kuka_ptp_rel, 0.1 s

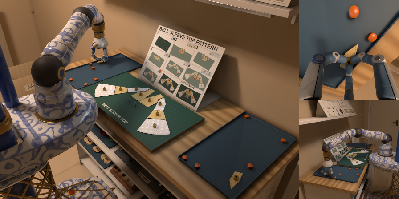R joints -35 68 21 48 -22 67 -38, 523 434 19, 1 0 -100, -1 100 0, 9, tips 0 -14 132, 11 6 132, -10 6 132. Torso joints 508. Base. Camera -204 -857 693, 54 63 -55, 76 -65 0

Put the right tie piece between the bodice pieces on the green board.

PTP_REL {A1 0.56, A2 -1.78, A3 0.14, A4 1.45, A5 0.25, A6 0.61, A7 -0.13}
GRIP(0.0)
